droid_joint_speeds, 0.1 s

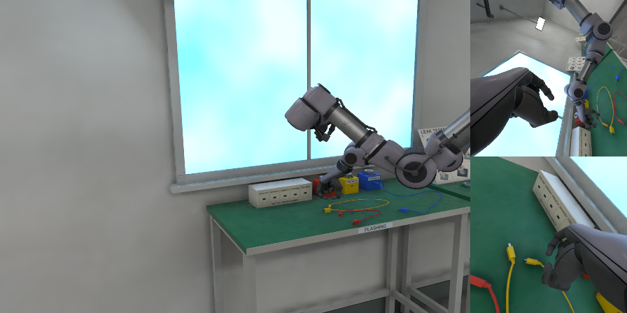R joints 22 -2 71 -6 -60 12, 599 -261 26, -7 4 -100, 98 -16 -7, 5, tips 15 32 108, 22 61 109, 5 43 74, -11 40 66, -27 38 59. L joints 38 -1 92 83 -102 -80, 555 21 338, 23 -68 -69, 45 70 -55, 11, tips 15 -28 125, 22 -65 126, 5 -43 74, -11 -40 66, -27 -37 60. Torso joints 481. Base. Camera 244 1328 555, 43 -88 -21, -90 -43 -4

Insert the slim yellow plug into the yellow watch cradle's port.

[-0.09, 0.01, 0.06, 0.07, 0.15, -0.05, 0.95, 0.000, 0.000, 0.000, 0.000, 0.000, 0.000, 0.000, 0.000, 0.000, 0.000, 0.000, 0.000, 0.000, 0.000, 0.000, 0.00, 0.00, 0.01, 0.00, 0.00, 0.00, 0.89, 0.000, 0.000, 0.000, 0.000, 0.000, 0.000, 0.000, 0.000, 0.000, 0.000, 0.000, 0.000, 0.000, 0.000, 0.000, 0.000, 0.000, 0.000, 0.00]
